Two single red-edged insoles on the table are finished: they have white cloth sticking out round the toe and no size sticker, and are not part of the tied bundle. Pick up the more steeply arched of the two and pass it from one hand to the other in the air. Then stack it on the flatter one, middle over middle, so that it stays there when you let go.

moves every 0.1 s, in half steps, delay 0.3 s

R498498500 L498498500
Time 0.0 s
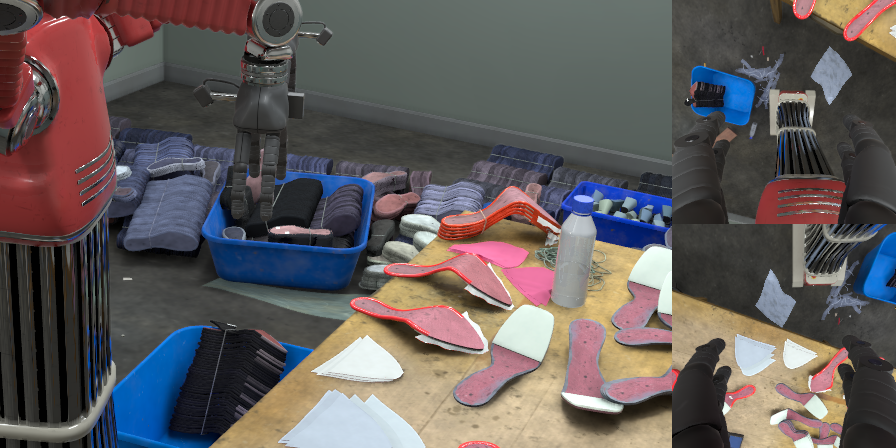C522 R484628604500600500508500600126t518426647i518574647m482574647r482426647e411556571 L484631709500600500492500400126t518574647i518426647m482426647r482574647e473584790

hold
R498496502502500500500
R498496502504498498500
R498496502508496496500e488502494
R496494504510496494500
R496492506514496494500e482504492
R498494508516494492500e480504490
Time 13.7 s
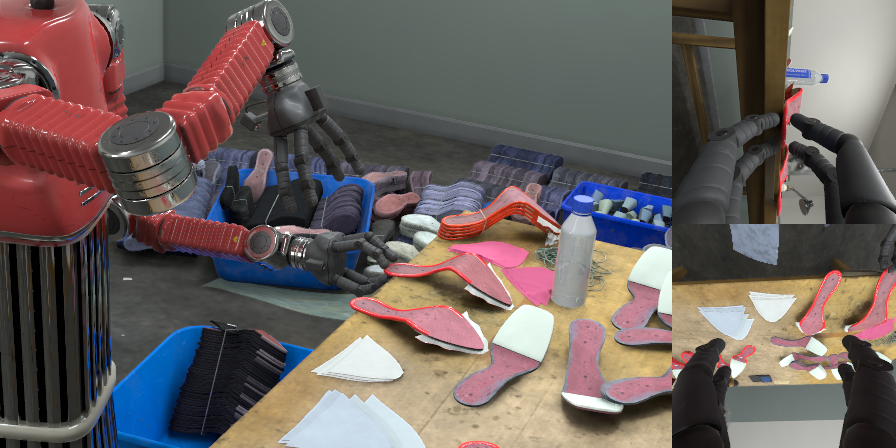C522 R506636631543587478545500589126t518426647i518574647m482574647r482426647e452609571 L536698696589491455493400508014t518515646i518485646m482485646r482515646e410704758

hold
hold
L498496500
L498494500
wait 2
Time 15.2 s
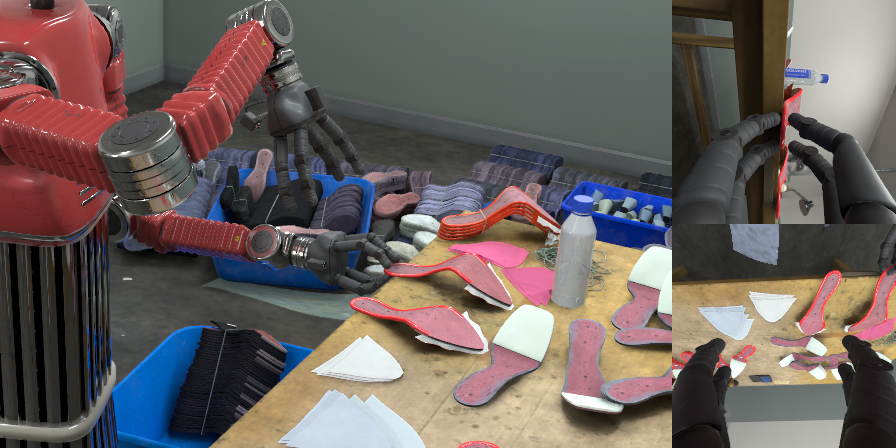C522 R506636632543587478545500589126t518426647i518574647m482574647r482426647e452609571 L536698696589491455494400508004t518510647i518490647m482490647r482511647e410704758

Lt500495498i500506497m500506497r500495498
Lt500491496i500511495m500510495r500490495
Lt500491496i500511495m500511495
hold
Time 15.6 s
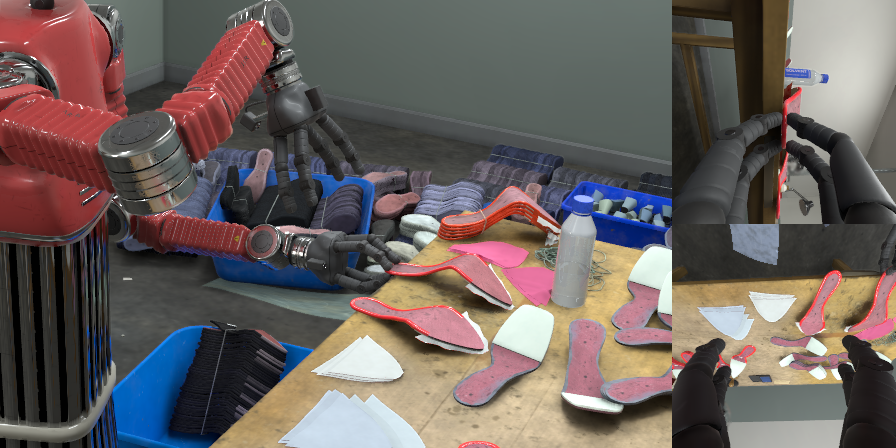C522 R506636632543587478545500589126t518426647i518574647m482574647r482426647e452609571 L536698696589491455494400508001t518509647i518491647m482492647r482509647e410704758

hold
R506500510t500502500i500498500m500498500r500502500e508494508 L498490500500500498500
R516504522t500505500i500495500m500495500r500505500e512482516 L498482500498502496500
R530510540t500509500i500492500m500492500r500508500e522466532 L500470500494502492500
R543514557t500510500i500490500m500490500r500510500e533454550 L500456500492500486500
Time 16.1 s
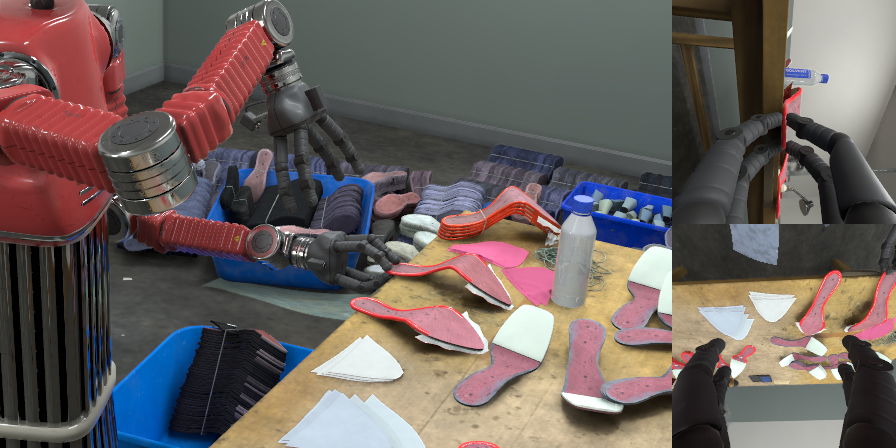C522 R507637633543587478545500589126t518427647i518573647m482573647r482427647e453608572 L536697696589490455493401508000t518508647i518492647m482492647r482508646e410704758

R553516569500500500500t500510500i500489500m500489500r500511500e543464565 L500444498492500482500
R559518579t500508500i500489500m500489500r500511500e551486577 L496432490490500480500
R561520581500500500500t500506500i500490500m500490500r500510500e551500583 L490436474490500480500
R561520579t500505500i500496500m500496500r500504500 L481444456492502484500
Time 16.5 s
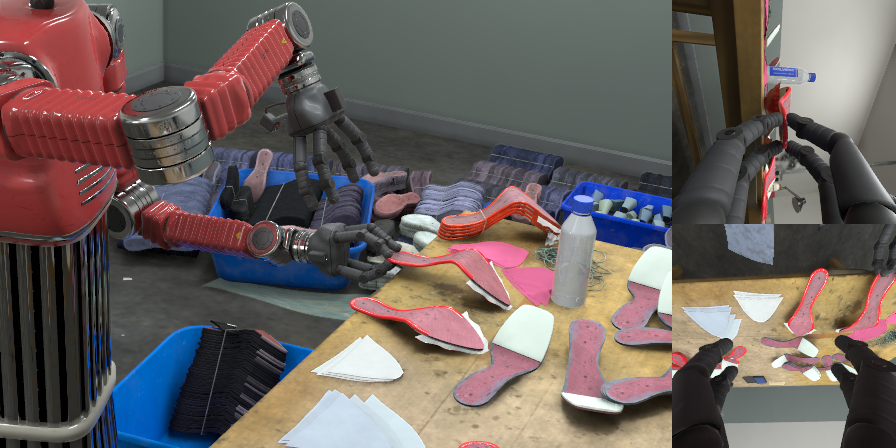C522 R518640646543588478546500589105t518439647i518560647m482560647r482440647e460600582 L536686695587478455482403514000t518509647i518492646m482493646r482509647e413703762

R561520579t500505500i500496500m500496500r500504500 L477452446496500488500
R561522577t500498500i500495500m500495500r500505500 L475460442496500490500
R557530561t500507501i500480500m500480500r500520500 L479470450496500492500
R548538541t500499500i500499500m500499500r500501500 L484478460498500494500
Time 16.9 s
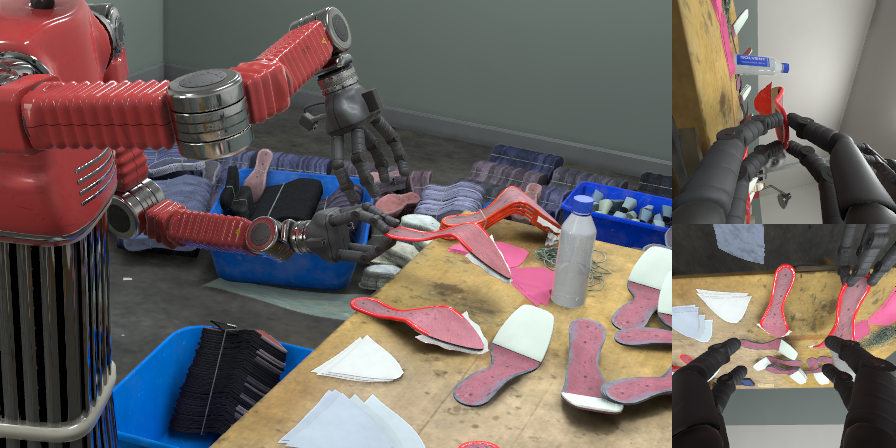C522 R530645662542588477546501589092t518446647i518554647m482554647r482446647e470601601 L533676687584468456473405518000t518509647i518492646m482493646r482509647e415703757

R532534516t500503499 L488484472498500496500
R516524502 L492488482
R506512498i500505499m500505499r500495499 L494492492i500509496m500508496r500489495
hold
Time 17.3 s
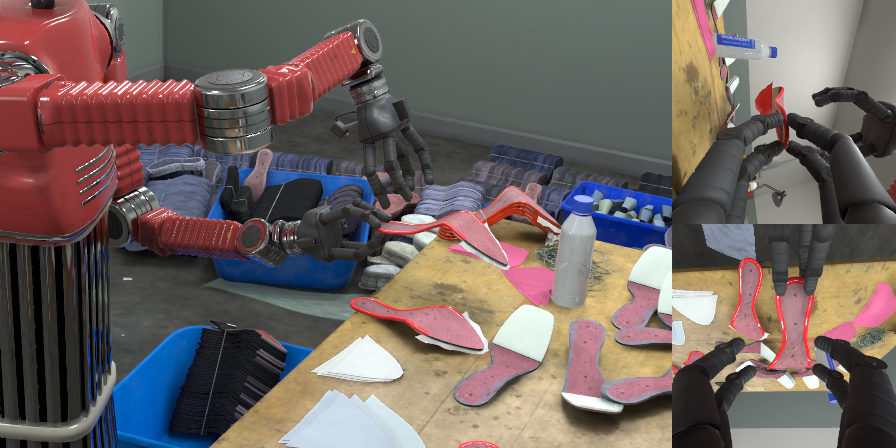C522 R541653671543588477546501589085t518447647i518549647m482549647r482451647e475605614 L530671678583463457469407520000t518509647i518492646m482493646r482509647e414703749

R498498500
hold
hold
hold
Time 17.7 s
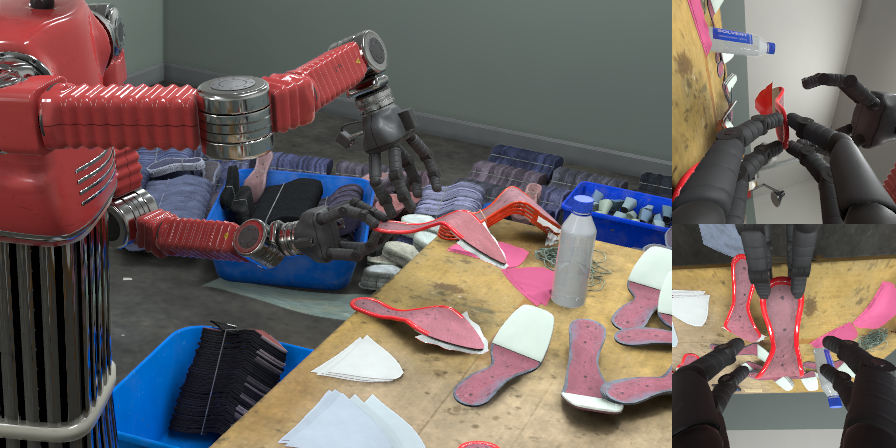C522 R542654671543588478546500589087t518448646i518552646m482552646r482448646e475607614 L529671677583463457469407520000t518509647i518492646m482493646r482509647e413703748

R502502498500502502500t500506500i500496500m500496500r500504500
R506508496t500509500i500493500m500493500r500507500
R514516494500500504500t500512500i500490500m500490500r500511500
R518524492500500506500t500509500i500488500m500488500r500512500
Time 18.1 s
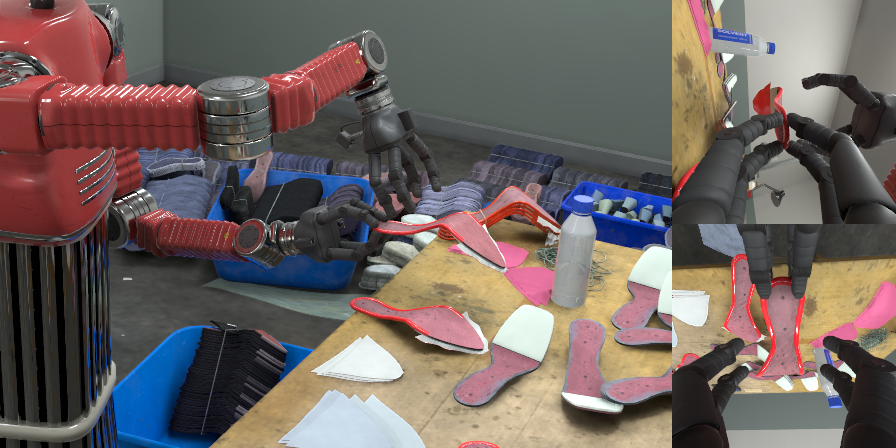C522 R542655671542588478546500589086t518449646i518551646m482551646r482449646e475607614 L529671677582463457469407520000t518509647i518492646m482493646r482509647e413703748

R518530490i500488500m500488500r500512500
R516530492500500502500t500503500i500495500m500495500r500505500
R510522494t500504500i500495500m500495500r500505500
R504512496t500504500i500496500m500496500r500504500 Lm500508498
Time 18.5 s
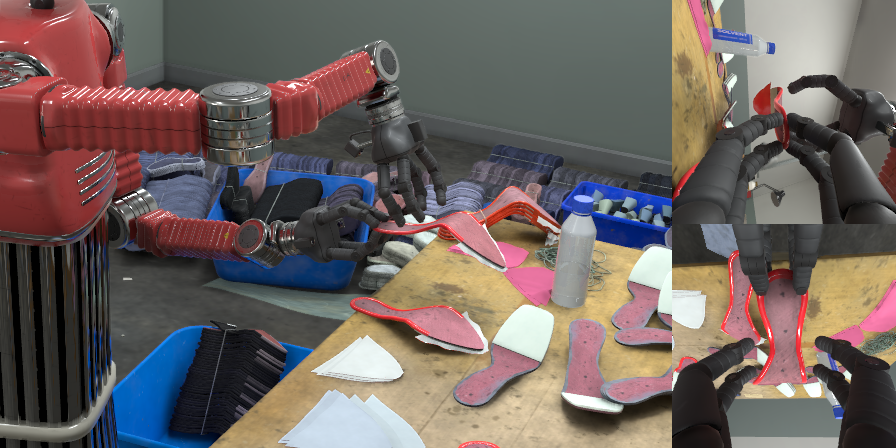C522 R546661669539589477546502589060t518462646i518537646m482537646r482463646e475610615 L529671677582463457469407520000t518509647i518492646m482493646r482509647e413703748

R502504496t500504500
Rt500503500i500495500m500495500r500505500
Rt500504499i500494499m500493499r500507499
R498496500t500505500i500493499m500492499r500508499
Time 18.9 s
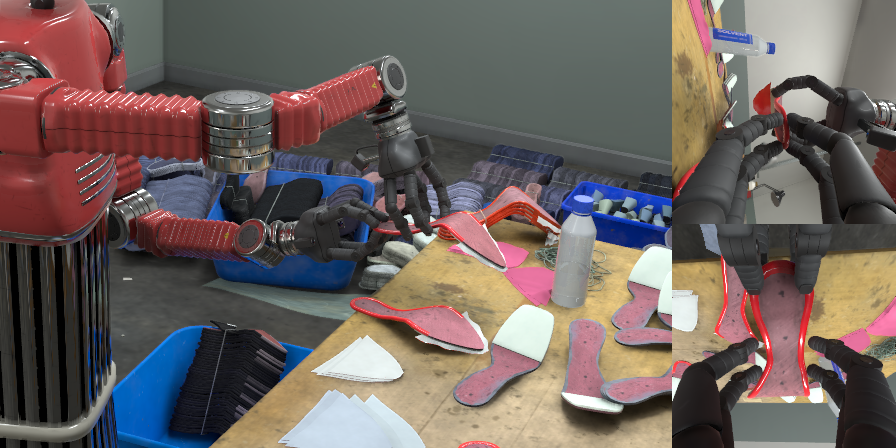C522 R548664668539589477546502589052t518465646i518534646m482534646r482466646e476612615 L529671677582463457469407520000t518509647i518492646m482492646r482509647e413703748

Rt500501500i500500501m500501500r500499500
Rt500503501i500501501m500501500r500499500
Rt500504500i500501500
hold
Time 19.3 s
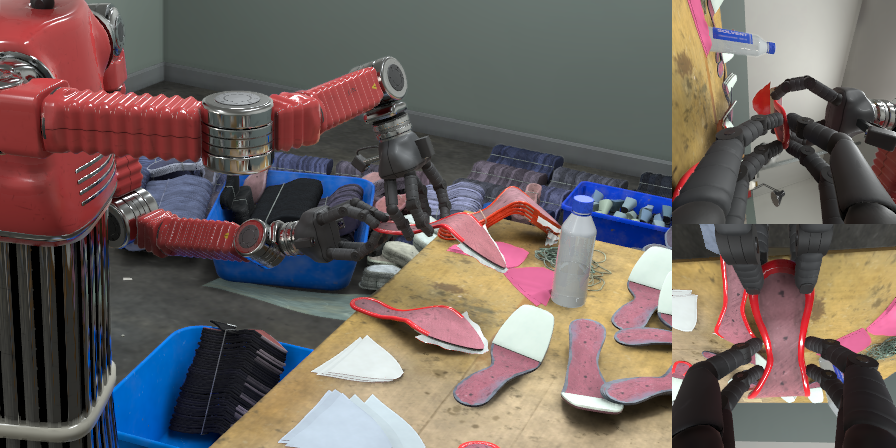C522 R548664668539589477546502589045t518470646i518531647m482534647r482467647e476612615 L529671677582463457469407520000t518509647i518492646m482492647r482509647e414703748

Rt500505500 L498496500
Rt500502499i500495499m500496499r500504499
Rt500504499i500491499m500492499r500508499 Li500508497r500488494
Rr500507499
hold
Ri500493499
hold
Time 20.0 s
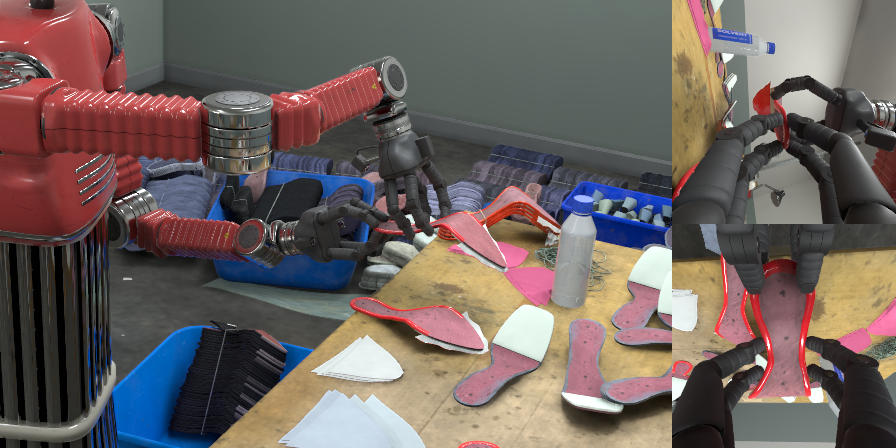C522 R548664668539589477546502589041t518473646i518530647m482533646r482468646e476612615 L529671677582463457469407520002t518509647i518491646m482492647r482510647e414703748

Lt500493497i500506498m500506498r500491496
Lt500498499i500502499m500502499r500497499
Lt500501500i500499500m500499500r500501500
hold
Lt500501500i500499500m500499500r500501500
Li500499500m500499500
Lt500503499i500497500m500497500r500503499
Lt500506499i500493500m500492500r500506499
Li500494500m500494500
Lt500503500i500496500r500503500
hold
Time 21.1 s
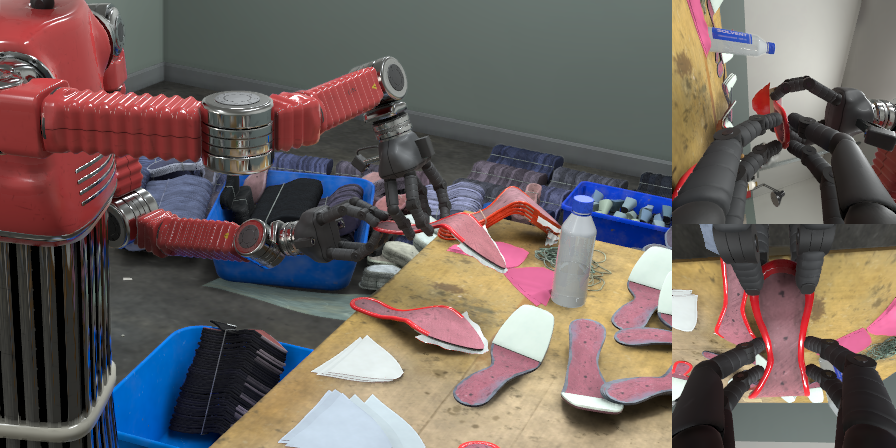C522 R548664668539589477546502589040t518473646i518529647m482533646r482468646e476612615 L529671677582463457469407520007t518512647i518489646m482490647r482512647e414703748

hold
L490502504t500504500i500496500m500496500r500503500
R496498500 L480506512t500507500i500492500m500492500r500507500
R490500494500502498500 L474508532t500510500i500489500m500489500r500510500
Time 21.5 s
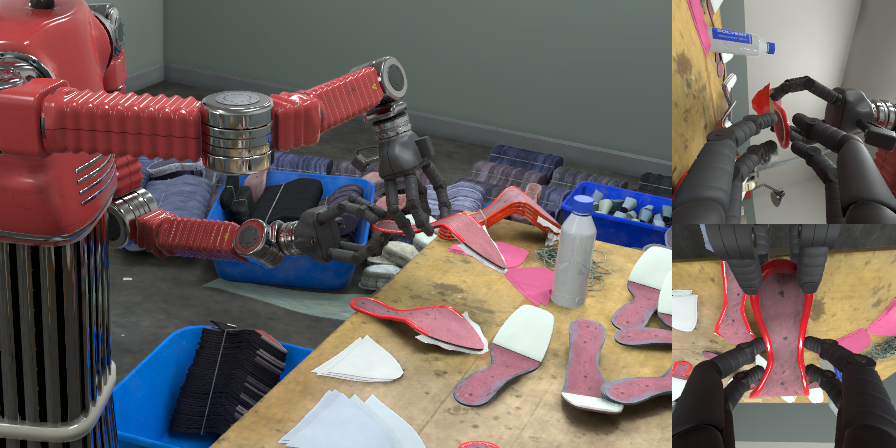C522 R548664668539589477546502589040t518473646i518529647m482532646r482468646e476612615 L529671677582463457468407520016t518516647i518484646m482484647r482516646e414703748

R480506486e496498478 L477508550t500511500i500488500m500488500r500512500
R464514476500504496500 L501500570t500511500i500488500m500488500r500512500
R450522465500506494500 L527492584t500511500i500488500m500488500r500512500
R441538457500508494500 L541484588t500511500i500488500m500488500r500512500
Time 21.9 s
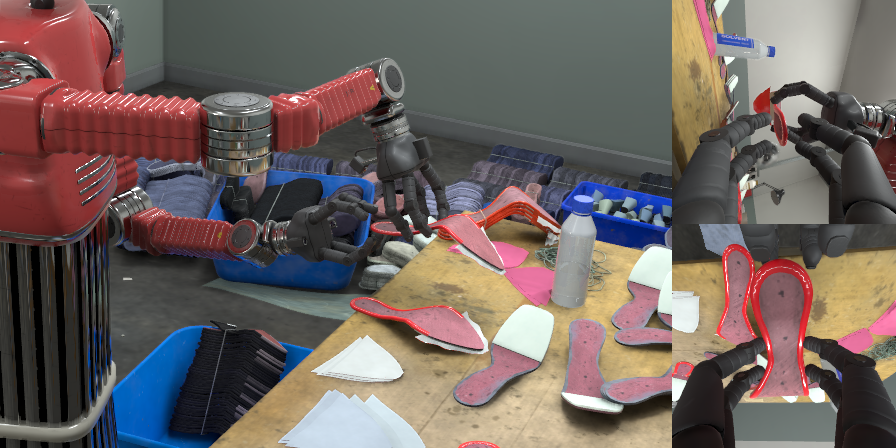C522 R546665666539589477547502588039t518473646i518529647m482532646r482469646e475612613 L525673683582463457469407520036t518526647i518474646m482475647r482525646e409704755

R443550455500508494500 L541486586t500511500i500488500m500488500r500512500
R466560468 L537486578t500512500i500488500m500488500r500512500e527480564
R490564484 L531488566t500512500i500488500m500488500r500512500e521482552
R502550496 L521492546t500512500i500488500m500488500r500512500
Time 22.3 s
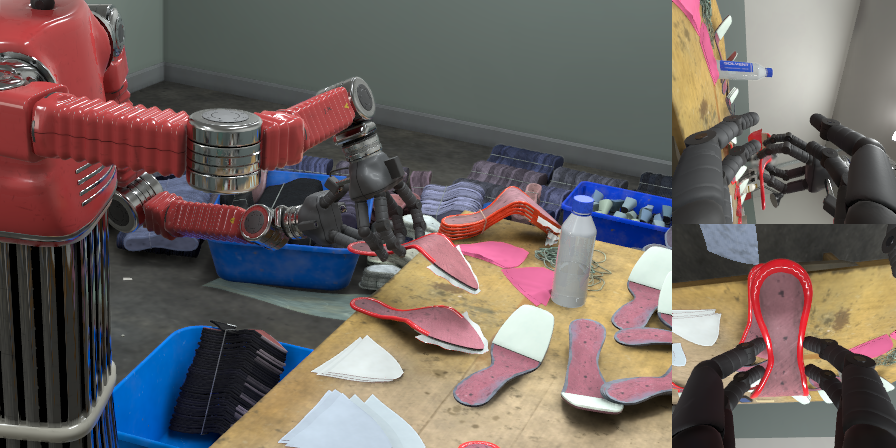C522 R533676656543587475552499585039t518474646i518528647m482532646r482469646e471616600 L534671705582463457469407520066t518541647i518459647m482459647r482541647e415701772

R502528498 L512494528t500511500i500488500m500488500r500512500
R500510498 L504494514t500512500i500488500m500488500r500512500
R498502498 Lt500511500i500488500m500488500r500512500
Lt500511500i500488500m500488500r500512500
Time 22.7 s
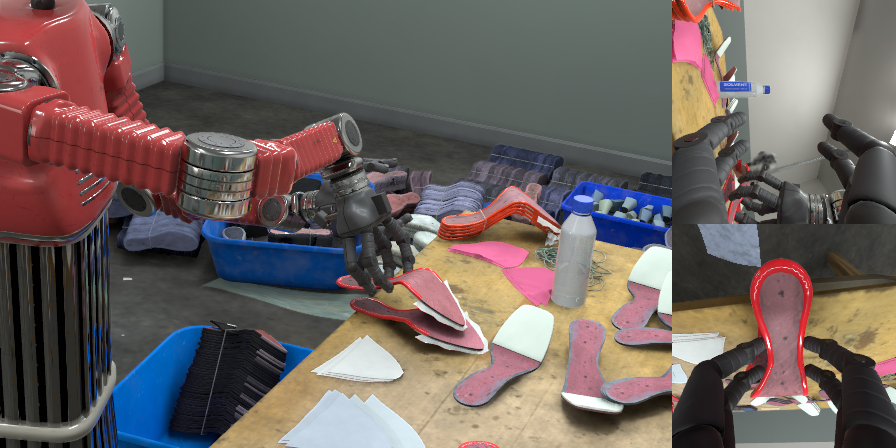C522 R534685655542587475552499585039t518474646i518528647m482531646r482469646e470622598 L538669713582463457469407520092t518554647i518447647m482447647r482553647e419698781

Lt500511500i500488500m500488500r500512500
Li500491500m500491500r500510500
Lt500505500
Li500498500m500498500
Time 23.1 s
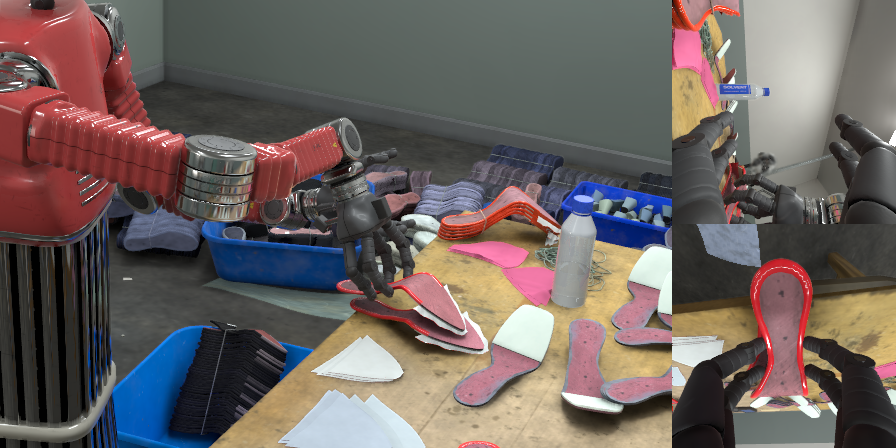C522 R534686655542587475552499585039t518474646i518528647m482531646r482469646e470623598 L538669714582463457469407520121t518569647i518431647m482431647r482568647e419698781

R500498500
R502498498
R506500496500500498500
R506502494
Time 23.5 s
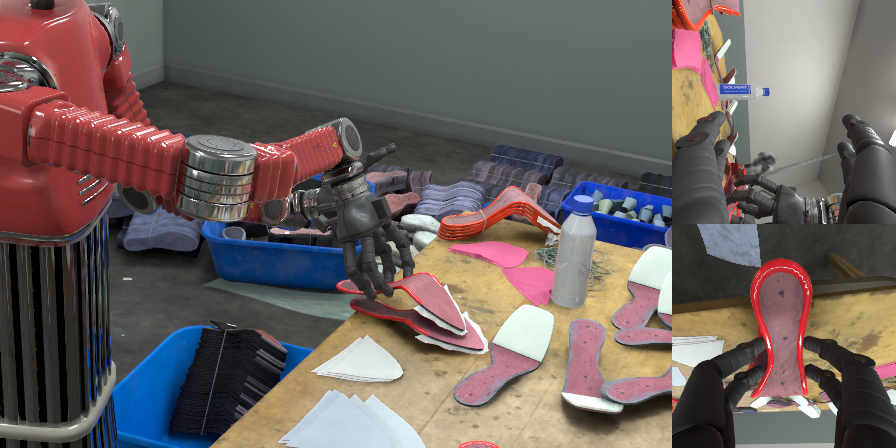C522 R534686655542587475552499585038t518474646i518528647m482531646r482469646e470623598 L538669714582463457469407520126t518574647i518426647m482426647r482574647e419698781

R506502494500500498500
R506500494
R508500494i500496499m500496499
R508502494500498498500
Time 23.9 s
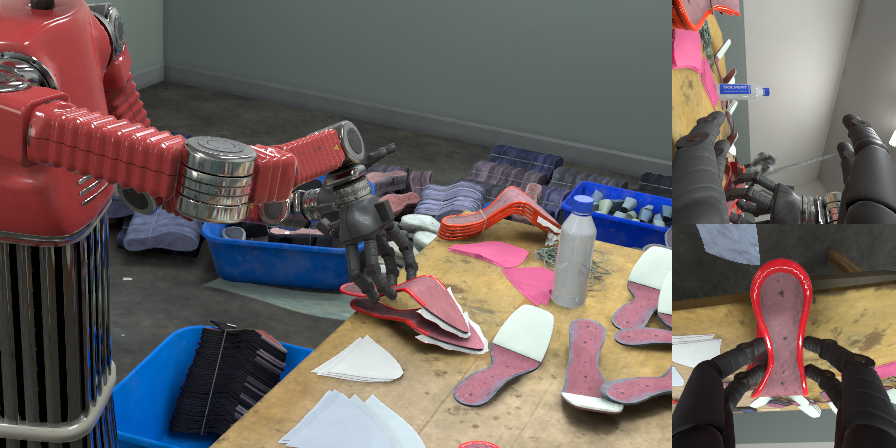C522 R535687654543587475552499585038t518474646i518528646m482531646r482469646e470623598 L538669714582463457469407520126t518574647i518426647m482426647r482574647e419698781

R506502494
R506500492500500498500
R506500494502500498500
R504504496
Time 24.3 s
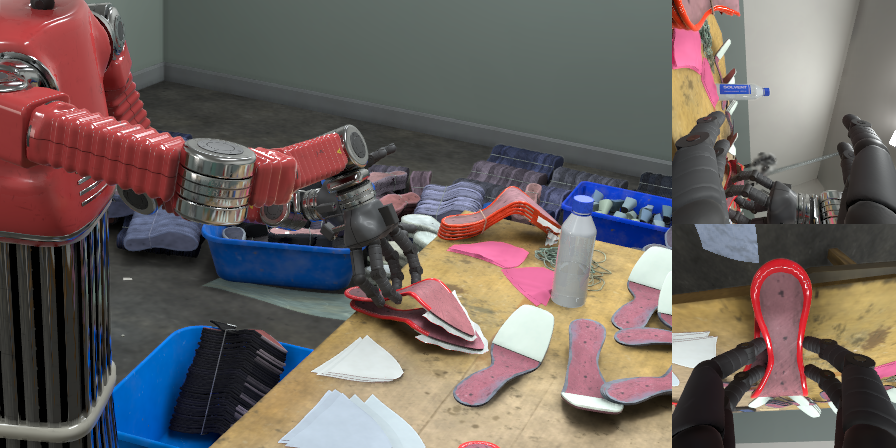C522 R537688652544586475551498586038t518474646i518528646m482531646r482469646e470624597 L538669714582463457469407520126t518574647i518426647m482426647r482574647e419698781

R500506498
R498508500e502500504
R498506502
R498496500
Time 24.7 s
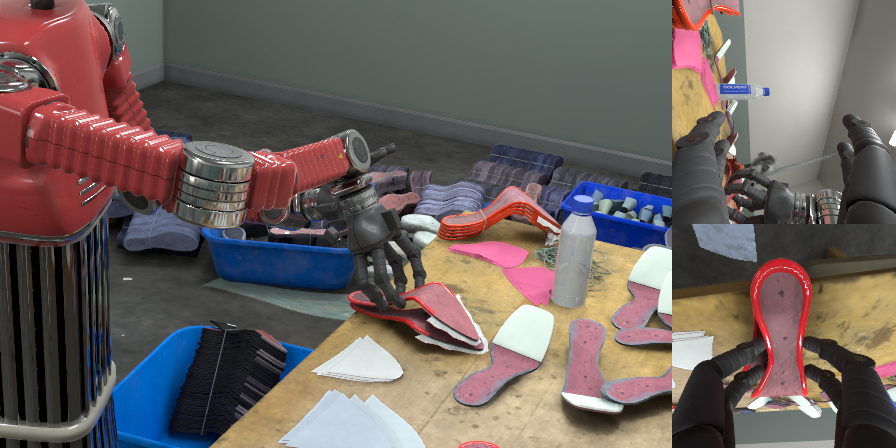C522 R538689651545586476551497586038t518474646i518528646m482531646r482469646e469625597 L538669714582463457469407520126t518574647i518426647m482426647r482574647e419698781

hold
hold
hold
hold
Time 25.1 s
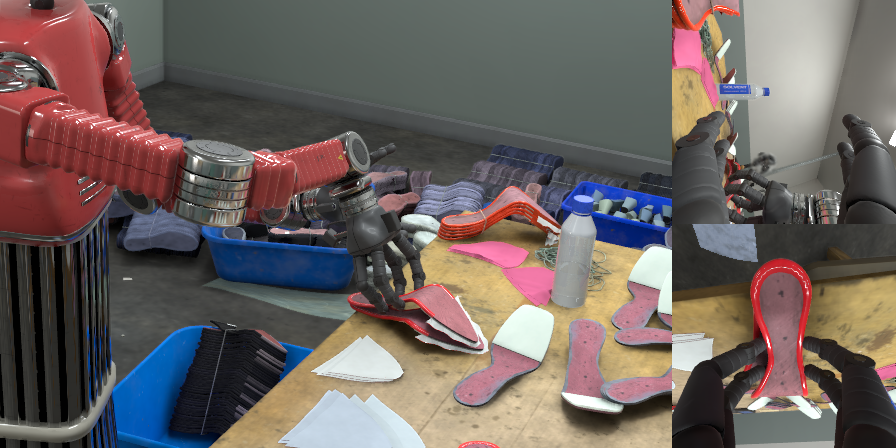C522 R538689651545586476551498586038t518474646i518528646m482531646r482469646e469624597 L538669714582463457469407520126t518574647i518426647m482426647r482574647e419698781

hold
Rt500502500i500498500m500498500r500503500
R498496502t500501500i500499500m500499500r500501500
Rt500499500i500501500m500501500r500499500
hold
Rt500499500i500501500m500501500r500499500
Rt500498500i500501500m500501500r500499500
Rt500496500i500504500m500504500r500496500
Rt500491500i500508500m500507500r500492500
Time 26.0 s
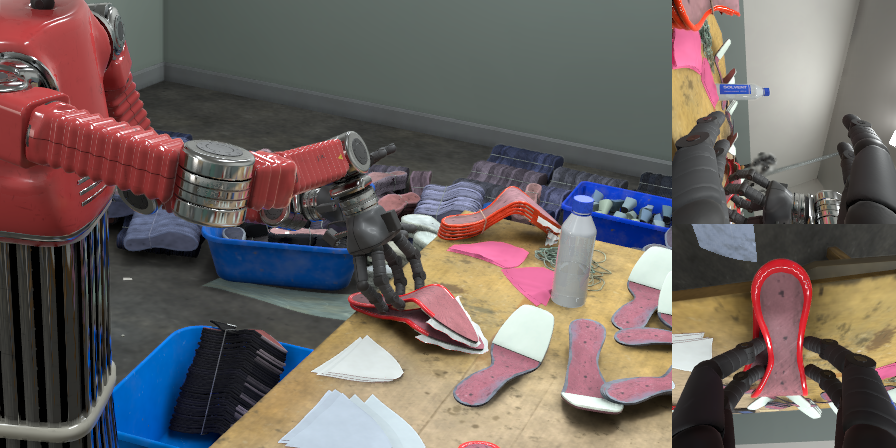C522 R538689651545586476551497586042t518472646i518530647m482533646r482467646e469624597 L538669714582463457469407520126t518574647i518426647m482426647r482574647e419698781

Rt500488500i500511500m500510500r500490500
Rt500487500i500512500m500512500r500488500
Rt500488500i500512500m500513500r500488500
R500494500t500488500i500512500m500513500r500488500
R498484500t500488500i500512500m500512500r500488500
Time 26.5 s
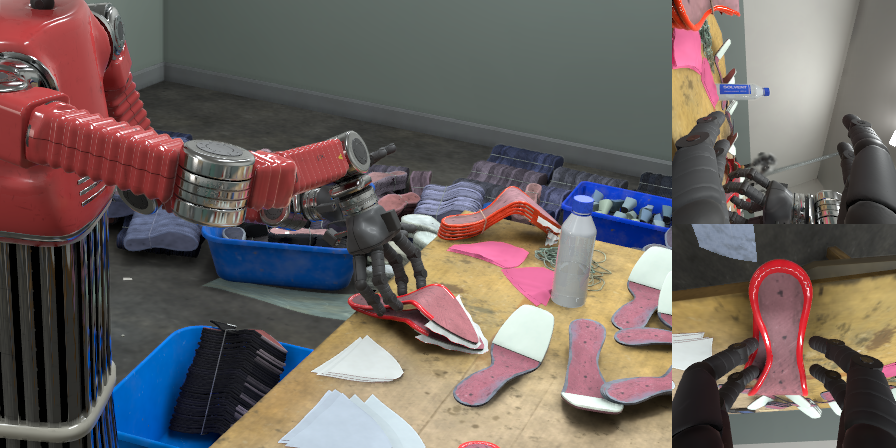C522 R538689652545586476551497586063t518460646i518539647m482542647r482458647e469624597 L538669714582463457469407520126t518574647i518426647m482426647r482574647e419698781

R498472500t500488500i500512500m500512500r500488500
R498450498t500489500i500512500m500512500r500488500
R494430492t500489500i500512500m500512500r500488500
R482422474t500490500i500512500m500512500r500488500
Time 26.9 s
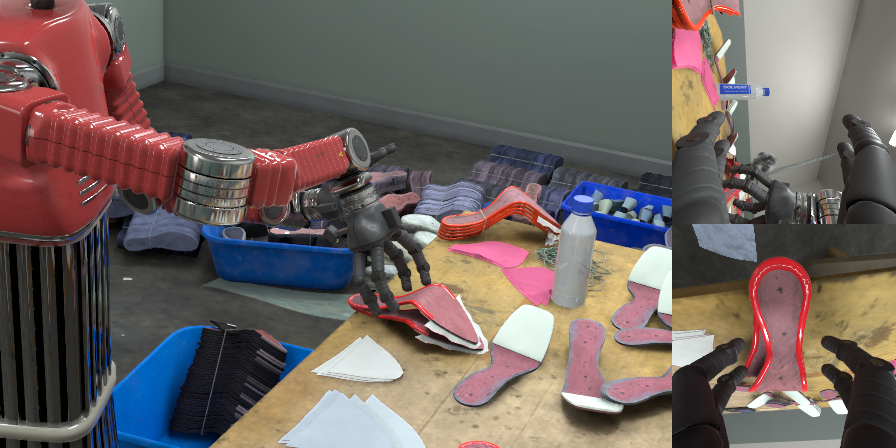C522 R538686652545586476551497586092t518445647i518554647m482557647r482443647e469623597 L538669714582463457469407520126t518574647i518426647m482426647r482574647e419698781

R471420456t500489500i500512500m500510500r500490500
R469430448t500494501i500509500
R471444452t500496501m500502500r500498500
R478460464t500497500
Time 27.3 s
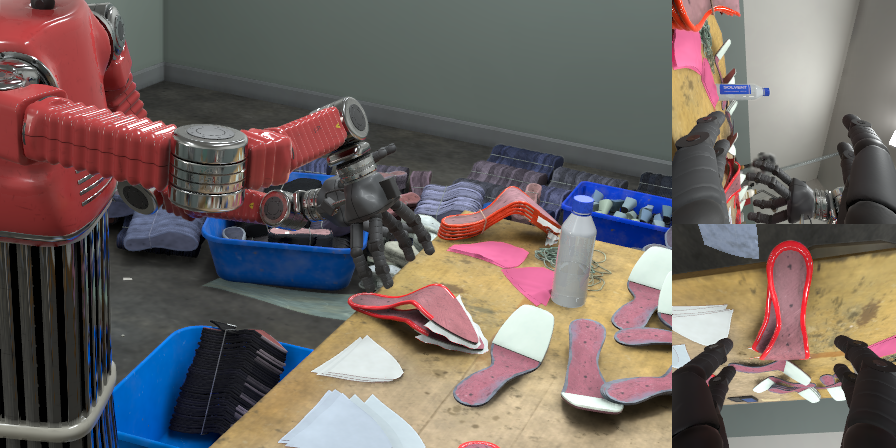C522 R535671646545586476551497586121t518432647i518569647m482572647r482428647e466615590 L538669714582463457468407520126t518574647i518426647m482426647r482574647e419698781

R486474478
R492488490
hold
hold
